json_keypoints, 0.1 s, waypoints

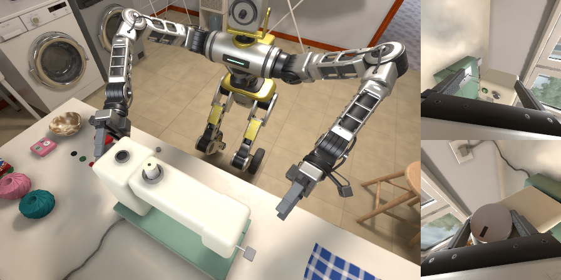R 697 -105 215, 81 52 -28, -33 0 -94, 84. L 602 358 201, 91 -22 -34, 31 -17 94, 110. Camera 848 291 711, -54 -29 -79, -49 87 1
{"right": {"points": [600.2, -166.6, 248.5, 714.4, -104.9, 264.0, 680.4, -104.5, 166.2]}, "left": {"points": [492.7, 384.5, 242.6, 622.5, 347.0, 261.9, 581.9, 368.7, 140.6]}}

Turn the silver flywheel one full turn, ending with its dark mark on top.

{"right": {"points": [596.7, -167.1, 200.0, 692.2, -104.5, 256.6, 704.1, -104.6, 171.7]}, "left": {"points": [493.8, 384.6, 242.9, 623.8, 347.5, 261.7, 582.3, 368.3, 140.3]}}
